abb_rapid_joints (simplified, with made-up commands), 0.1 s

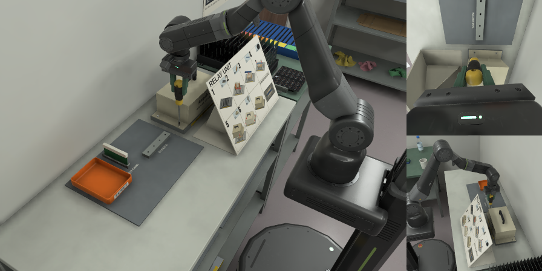R joints -9 45 72 0 63 -87, 631 25 196, 0 0 -100, 99 11 0, 31. Torso joints 527. Base. Camera 74 901 934, 34 -66 -68, -87 -50 5
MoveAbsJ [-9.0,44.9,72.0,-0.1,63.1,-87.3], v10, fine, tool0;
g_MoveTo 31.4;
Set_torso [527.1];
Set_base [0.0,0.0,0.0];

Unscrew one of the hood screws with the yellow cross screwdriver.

MoveAbsJ [-9.0,44.9,72.2,-0.1,62.9,-114.5], v20, fine, tool0;
g_MoveTo 22.0;
